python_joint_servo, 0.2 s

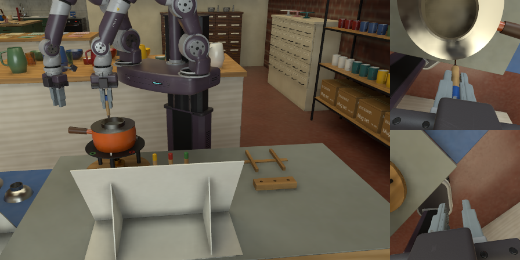R joints 13 17 33 105 0 26 -19, 387 -267 238, -1 0 -100, 10 -99 0, 25. L joints -40 15 33 102 1 30 83, 326 -38 255, -1 0 -100, 69 -72 0, 13. Torso joints 820. Base. Camera 1108 936 645, -75 -54 -38, -58 82 -1
right.servo_j([0.234, 0.291, 0.577, 1.832, -0.002, 0.446, -0.334])
right.gripper.move(0.025)
left.servo_j([-0.701, 0.271, 0.572, 1.779, 0.016, 0.521, 1.448])
left.gripper.move(0.013)
torso.move(0.820)
base.move(0.000, 0.000, 0.000)

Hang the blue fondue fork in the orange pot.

right.servo_j([0.233, 0.293, 0.576, 1.830, -0.002, 0.447, -0.334])
left.servo_j([-0.699, 0.304, 0.590, 1.765, 0.018, 0.484, 1.444])
left.gripper.move(0.000)
